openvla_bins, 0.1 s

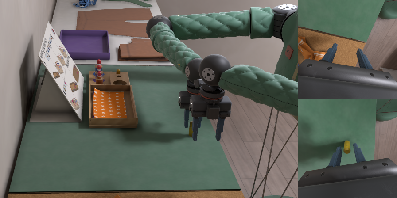R 158 91 1800, -6 90 42, 99 1 12, 35. L 169 107 1456, -6 90 43, 99 1 12, 59. Camera 891, 6 -90 -43

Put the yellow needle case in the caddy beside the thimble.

128 130 129 128 128 128 82 128 128 128 128 128 128 137
